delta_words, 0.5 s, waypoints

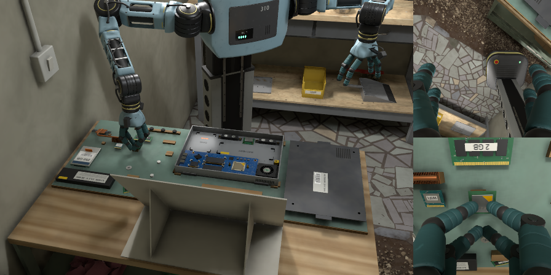R -277 873 1123, -3 99 -14, 97 0 -23, 9, tips 19 -12 131, 19 13 131, -19 7 130, -19 -6 130. L 508 705 1264, 0 100 0, -93 0 -36, 112, tips 19 66 131, 19 -66 131, -19 -66 131, -19 66 131. Base. Camera 925, -2 60 80, 100 3 0

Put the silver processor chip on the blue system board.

R right 107 up 23 near 37 close 9t500506498i500490496m500493497r500507497 L right 0 tipaway 0 B500500500
